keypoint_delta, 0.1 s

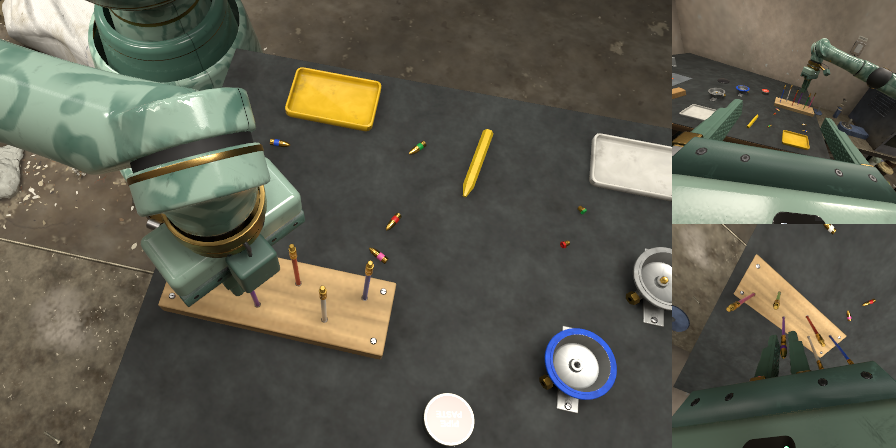R -80 505 173, 1 100 -1, 77 0 64, 14. L 149 387 624, -19 10 -98, -98 -6 19, 110. Camera 627, 0 92 40, 100 0 0

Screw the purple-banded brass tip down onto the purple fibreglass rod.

R499501499516499490486499511 L500500500
